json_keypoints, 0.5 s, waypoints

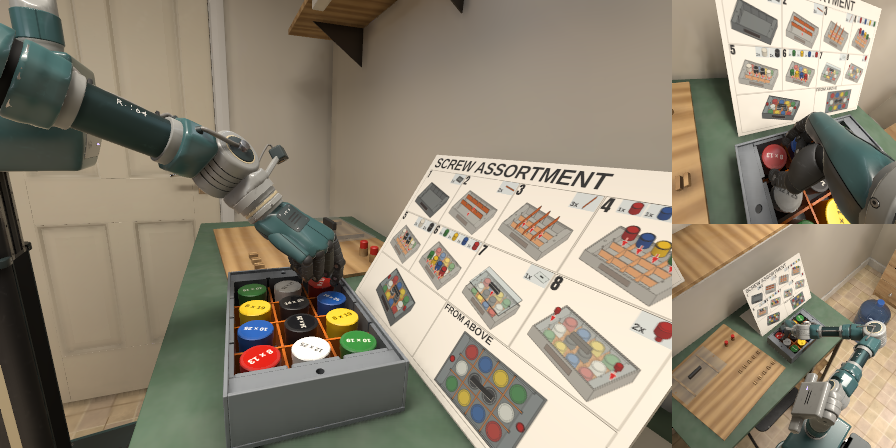R 469 -431 952, 28 25 -93, 65 -76 -1, 27, tips 15 18 124, 14 74 125, 6 45 65, -10 42 57, -22 41 52. Base. Camera 284 -881 1162, 42 88 -25, 91 -42 3
{"arm": {"points": [435.8, -461.8, 1062.8, 453.7, -413.7, 951.8, 484.2, -449.0, 951.3], "thumb": [15.0, 17.8, 124.2], "index": [14.3, 74.2, 125.3], "middle": [6.4, 44.6, 64.8], "ring": [-9.7, 42.5, 57.4], "little": [-22.1, 41.2, 51.7]}, "base": [0.0, 0.0, 0.000]}

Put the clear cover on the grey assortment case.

{"arm": {"points": [435.9, -463.0, 1109.4, 453.7, -414.7, 998.4, 484.4, -450.3, 997.9], "thumb": [15.0, 17.9, 124.2], "index": [15.3, 75.9, 125.3], "middle": [6.4, 43.3, 73.9], "ring": [-10.1, 42.1, 62.3], "little": [-21.1, 38.5, 56.9]}}
